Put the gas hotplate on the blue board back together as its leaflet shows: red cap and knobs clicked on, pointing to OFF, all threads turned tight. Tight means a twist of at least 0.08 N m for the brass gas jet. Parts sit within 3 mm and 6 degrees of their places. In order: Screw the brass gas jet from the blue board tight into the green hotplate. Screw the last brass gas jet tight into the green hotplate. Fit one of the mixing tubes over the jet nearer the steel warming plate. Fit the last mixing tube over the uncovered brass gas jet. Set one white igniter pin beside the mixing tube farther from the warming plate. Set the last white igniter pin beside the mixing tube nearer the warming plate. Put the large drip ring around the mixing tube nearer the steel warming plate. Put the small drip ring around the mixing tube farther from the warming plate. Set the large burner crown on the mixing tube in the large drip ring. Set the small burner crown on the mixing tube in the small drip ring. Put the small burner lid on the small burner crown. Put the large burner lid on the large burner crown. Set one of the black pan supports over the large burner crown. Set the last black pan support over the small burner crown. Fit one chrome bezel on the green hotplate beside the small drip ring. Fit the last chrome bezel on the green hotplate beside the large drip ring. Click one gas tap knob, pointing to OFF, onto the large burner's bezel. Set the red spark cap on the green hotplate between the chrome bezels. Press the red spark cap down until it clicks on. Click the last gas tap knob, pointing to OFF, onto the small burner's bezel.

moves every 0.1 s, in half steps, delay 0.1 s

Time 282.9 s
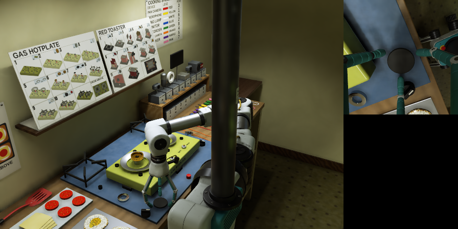C526 R486721499500600500505500400071t500458699i536521700m464521699e567637533

Rt500502500i498498500m502499500
Rt500504500i496497500m504498500
Ri496497500
Rt500504500i495498500m504498500
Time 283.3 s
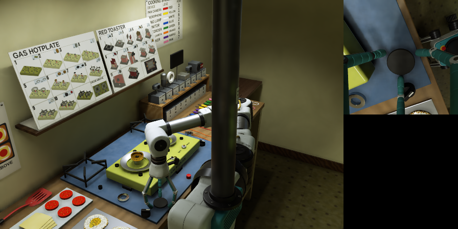C526 R486722499500600500505500400067t500460699i535520700m466520699e566637533

Rt500504500i495498500m504497500
Rt500504500i495498500m504497500
Rt500504500i496497500m504497500
Rt500501500i498498499m502499499
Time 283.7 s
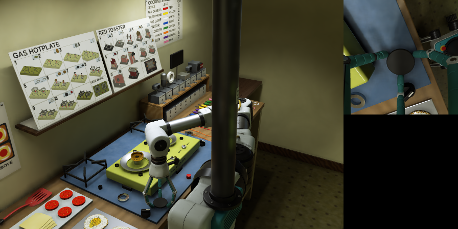C526 R486722499500600500505500400056t500465699i529517700m470517700e566637533

Rt500505499i492495498m508496498
Rt500506499i490495498m509495498
hold
Rt500506499
Ri492496498
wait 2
R501468498
